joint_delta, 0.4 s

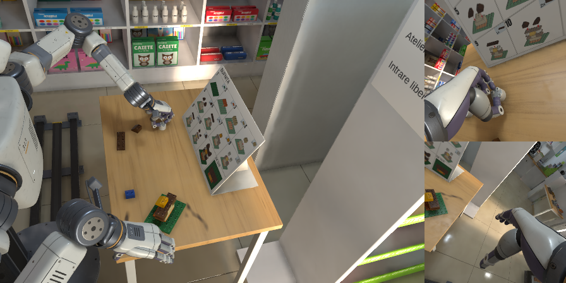R joints 118 93 -89 137 -95 84 -136, 390 -345 267, 0 0 -100, 100 0 0, 96, tips 15 -12 123, 21 106 124, 4 106 125, -13 107 122, -28 104 102. L joints 94 60 -119 113 41 -64 96, 543 316 16, 0 0 -100, -91 -41 0, 10, tips 17 -29 106, 18 -64 108, 6 -43 75, -10 -40 66, -22 -39 60. Torso joints 560. Base. Camera 364 -708 1035, 26 64 -72, 96 -25 12

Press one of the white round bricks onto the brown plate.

R501500501500501501500500t500500500 L528496489515516496492490t501493497i501508497m500500495r500500495l501500497 B500500500
